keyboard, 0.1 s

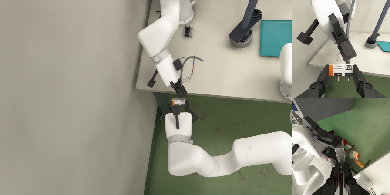R -65 1047 426, 41 59 -69, 11 72 68, 10. L -78 1074 370, 1 28 96, 100 0 -1, 54. Camera 1247, -18 92 36, 98 19 0

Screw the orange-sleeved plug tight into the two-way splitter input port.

R> e4 l4 x10 L> x9
